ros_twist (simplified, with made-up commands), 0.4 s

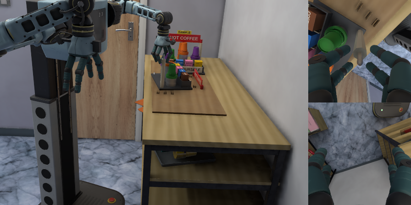R 319 -411 309, 0 0 -100, 0 100 0, 112, tips 19 -66 131, 19 66 131, -19 66 131, -19 -66 131. L 283 416 173, 0 1 -100, -50 -87 0, 34, tips 19 26 131, 19 -24 131, -19 -21 131, -19 21 131. Base. Camera 800 -1176 619, -30 87 -39, 94 35 6

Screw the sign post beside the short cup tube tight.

right_twist: {linear: {x: 0.000, y: 0.000, z: 0.000}, angular: {x: 0.00, y: 0.00, z: 0.00}}
right_gripper: {position: 0.112}
right_thumb: {thumb_x: 0.000, thumb_y: 0.000, thumb_z: 0.000}
right_index: {index_x: 0.000, index_y: 0.000, index_z: 0.000}
right_middle: {middle_x: 0.000, middle_y: 0.000, middle_z: 0.000}
right_ring: {ring_x: 0.000, ring_y: 0.000, ring_z: 0.000}
left_twist: {linear: {x: 0.005, y: -0.037, z: -0.001}, angular: {x: 0.00, y: -0.01, z: 2.13}}
left_gripper: {position: 0.030}
left_thumb: {thumb_x: 0.000, thumb_y: -0.004, thumb_z: 0.000}
left_index: {index_x: 0.000, index_y: 0.000, index_z: 0.000}
left_middle: {middle_x: 0.000, middle_y: -0.003, middle_z: 0.000}
left_ring: {ring_x: 0.000, ring_y: 0.000, ring_z: 0.000}
cmd_vel: {linear: {x: 0.000, y: 0.000}, angular: {z: 0.000}}
